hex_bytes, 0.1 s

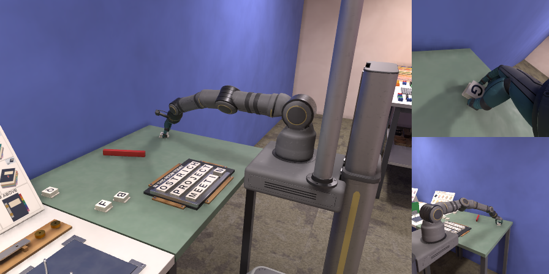R -185 573 1537, -34 94 1, 2 0 100, 21, tips 13 15 105, 13 62 106, 5 36 62. Base. Camera 587, 1 35 93, 100 -3 0

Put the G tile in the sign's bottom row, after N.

8238037A4800800800F438188A67C181A7617C18007FF7E1800800800
